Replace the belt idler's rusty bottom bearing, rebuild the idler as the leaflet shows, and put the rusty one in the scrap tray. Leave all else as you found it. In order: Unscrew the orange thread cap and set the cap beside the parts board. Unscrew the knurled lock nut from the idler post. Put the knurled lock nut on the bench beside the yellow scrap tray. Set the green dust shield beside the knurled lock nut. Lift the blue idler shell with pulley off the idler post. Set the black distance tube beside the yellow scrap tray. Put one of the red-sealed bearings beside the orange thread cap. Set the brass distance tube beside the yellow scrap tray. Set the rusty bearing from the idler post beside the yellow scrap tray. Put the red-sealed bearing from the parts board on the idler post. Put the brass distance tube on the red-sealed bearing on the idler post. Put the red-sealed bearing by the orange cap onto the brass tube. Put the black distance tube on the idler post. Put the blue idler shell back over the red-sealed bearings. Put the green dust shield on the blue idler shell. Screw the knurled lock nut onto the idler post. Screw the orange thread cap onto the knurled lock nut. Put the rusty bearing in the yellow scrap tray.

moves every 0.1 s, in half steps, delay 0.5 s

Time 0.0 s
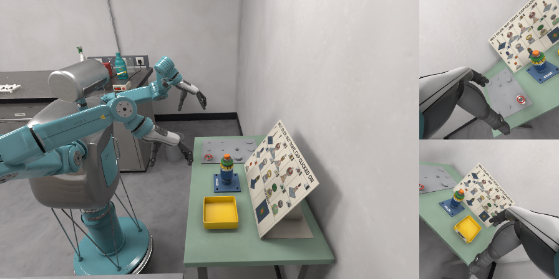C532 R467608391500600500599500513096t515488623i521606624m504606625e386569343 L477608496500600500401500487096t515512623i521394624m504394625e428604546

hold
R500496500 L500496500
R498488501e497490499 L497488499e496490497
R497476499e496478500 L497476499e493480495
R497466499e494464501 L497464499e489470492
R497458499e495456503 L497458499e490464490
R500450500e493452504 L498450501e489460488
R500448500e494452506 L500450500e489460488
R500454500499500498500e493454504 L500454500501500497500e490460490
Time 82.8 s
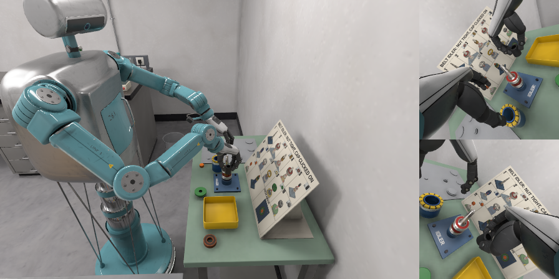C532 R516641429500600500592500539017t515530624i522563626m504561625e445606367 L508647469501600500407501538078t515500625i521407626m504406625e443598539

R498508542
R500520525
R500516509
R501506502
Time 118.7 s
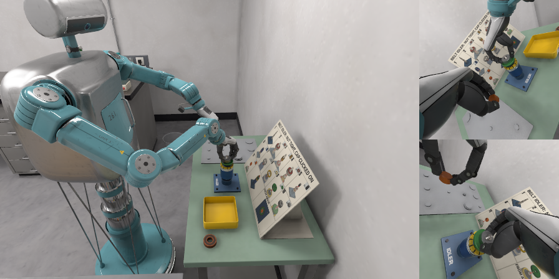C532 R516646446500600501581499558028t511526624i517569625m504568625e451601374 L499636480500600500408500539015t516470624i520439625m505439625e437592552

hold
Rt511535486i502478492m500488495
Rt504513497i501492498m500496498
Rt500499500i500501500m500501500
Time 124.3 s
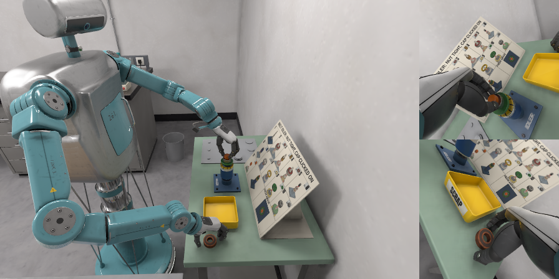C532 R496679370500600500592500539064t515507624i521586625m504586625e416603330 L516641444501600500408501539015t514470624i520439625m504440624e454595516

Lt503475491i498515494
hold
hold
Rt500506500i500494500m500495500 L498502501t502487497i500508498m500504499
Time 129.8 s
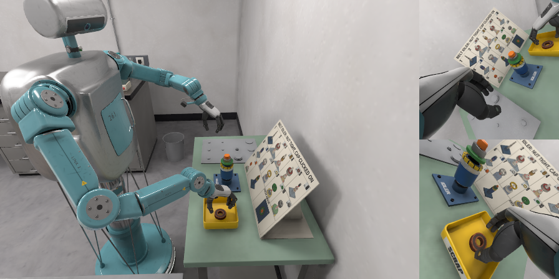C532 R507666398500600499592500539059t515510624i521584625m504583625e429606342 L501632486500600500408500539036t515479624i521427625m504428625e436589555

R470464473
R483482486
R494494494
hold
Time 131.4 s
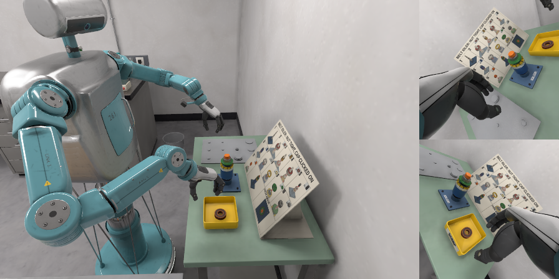C532 R494640387500600500592500539060t515509624i521584625m504584625e421594326 L501633486500600500408500539036t515479624i521427625m504428625e436589555

done
